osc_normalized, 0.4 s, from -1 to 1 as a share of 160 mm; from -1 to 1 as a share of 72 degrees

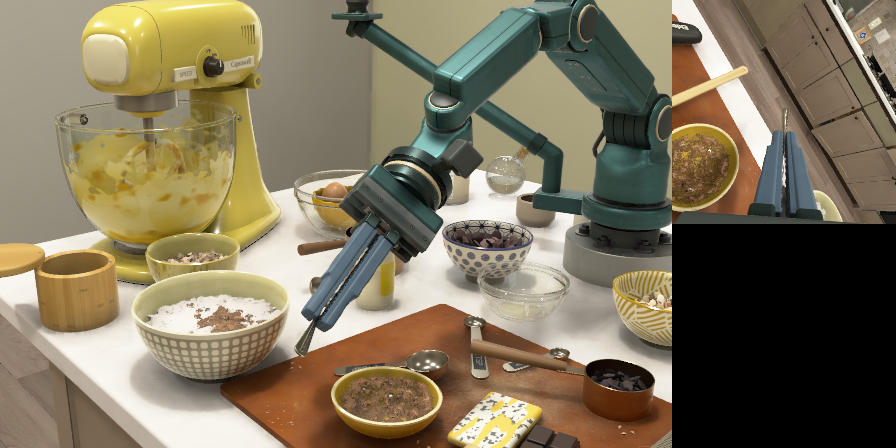R 530 -162 880, 87 -12 -48, 26 -72 64, 3. Camera 1026 115 1141, -84 -45 -31, -47 88 0

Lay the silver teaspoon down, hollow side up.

[0.015, 0.013, -0.126, 0.233, 0.070, -0.099, 1.00]
